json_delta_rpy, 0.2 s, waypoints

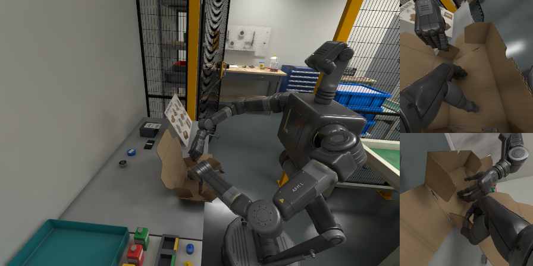R 514 -116 865, 47 7 -88, -16 99 0, 0, tips 18 37 106, 19 51 109, 7 45 63, -10 43 56, -22 42 51. L 467 28 816, 1 -1 -100, -28 96 -1, 87, tips 15 4 125, 22 -95 127, 5 -100 125, -12 -99 122, -28 -99 105. Base. Camera 450 716 1523, 3 -87 -49, -100 -6 5

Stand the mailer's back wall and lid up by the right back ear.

{"right": {"position": {"x": -7.8, "y": -0.1, "z": -8.7}, "rotation": {"roll": -0.1, "pitch": 0.6, "yaw": 0.2}, "grip": 0.01, "thumb": {"thumb_x": 1.4, "thumb_y": 13.7, "thumb_z": -8.3}, "index": {"index_x": 3.6, "index_y": -14.7, "index_z": -10.9}, "middle": {"middle_x": 0.0, "middle_y": -0.8, "middle_z": 0.5}, "ring": {"ring_x": -0.1, "ring_y": 0.2, "ring_z": -0.1}, "little": {"little_x": 0.7, "little_y": -0.9, "little_z": 0.7}}, "left": {"position": {"x": -2.1, "y": 3.7, "z": -14.9}, "rotation": {"roll": 0.7, "pitch": 0.4, "yaw": 1.2}, "grip": 0.75, "thumb": {"thumb_x": 0.0, "thumb_y": -17.0, "thumb_z": 2.0}, "index": {"index_x": -1.0, "index_y": 7.0, "index_z": 0.0}, "middle": {"middle_x": -0.9, "middle_y": 4.4, "middle_z": 0.9}, "ring": {"ring_x": -0.1, "ring_y": -0.2, "ring_z": 0.0}, "little": {"little_x": 0.2, "little_y": 0.0, "little_z": 0.4}}, "base": {"forward": -0.4, "left": 0.7, "turn_left": 0.0}}
